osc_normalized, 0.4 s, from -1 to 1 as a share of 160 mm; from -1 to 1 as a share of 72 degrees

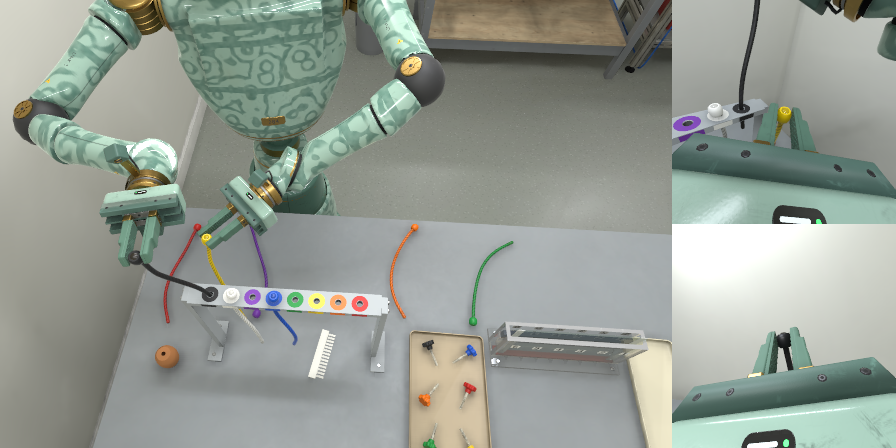R 642 -190 551, 96 4 26, 4 -100 0, 18. L 522 -134 370, 55 -83 -14, -83 -55 0, 18. Base. Camera 960 49 1109, -51 7 -86, 14 99 0

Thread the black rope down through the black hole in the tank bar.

[-0.001, 0.008, -0.023, 0.001, 0.005, 0.000, 1.00, 0.001, 0.026, 0.008, 0.000, 0.000, 0.000, 1.00, 0.000, 0.000, 0.000]
